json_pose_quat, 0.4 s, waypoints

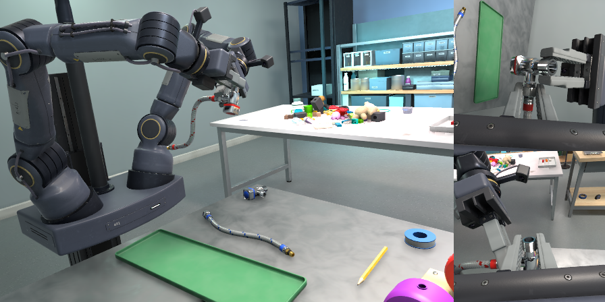R 538 70 332, 0 89 -45, 100 0 0, 20. L 501 63 302, 33 -84 -43, 0 -45 89, 18. Camera 1044 -550 380, -65 72 -24, 76 64 -11
{"right": {"position": [0.538, 0.070, 0.332], "rotation": [0.372, -0.602, -0.603, -0.369], "gripper": 0.020}, "left": {"position": [0.501, 0.063, 0.302], "rotation": [0.515, 0.840, 0.088, 0.144], "gripper": 0.018}}

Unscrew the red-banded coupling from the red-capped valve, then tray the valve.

{"right": {"position": [0.539, 0.051, 0.332], "rotation": [0.529, -0.473, -0.473, -0.523], "gripper": 0.000}, "left": {"position": [0.500, 0.064, 0.300], "rotation": [0.734, 0.657, 0.128, 0.115], "gripper": 0.000}}
